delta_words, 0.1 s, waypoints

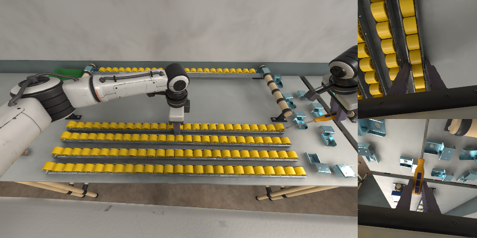R 577 403 309, 60 80 -1, 2 0 100, 22. L -8 506 317, 0 100 0, 2 0 100, 40. Base. Head 3 54. Camera 524, 0 81 58, 100 0 0

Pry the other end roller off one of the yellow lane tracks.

R right 38 down 2 tipleft 5 close 22 L right 1 away 1 tipaway 0 close 40 E505499
